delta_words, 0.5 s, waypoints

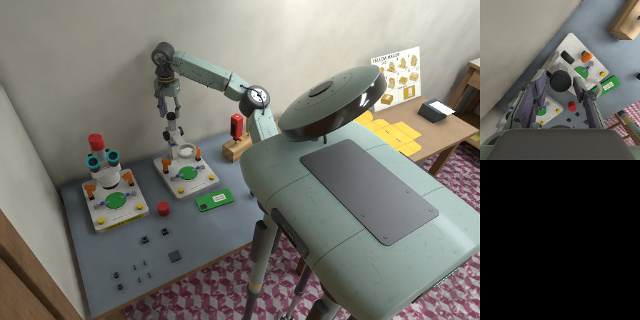R -233 769 1060, 2 100 -1, 96 -2 -27, 47. Base. Camera 1036, 4 69 72, 100 -6 0

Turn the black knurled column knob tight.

R tipnear 1 ccw 63 tipleft 1 close 14 B500500500
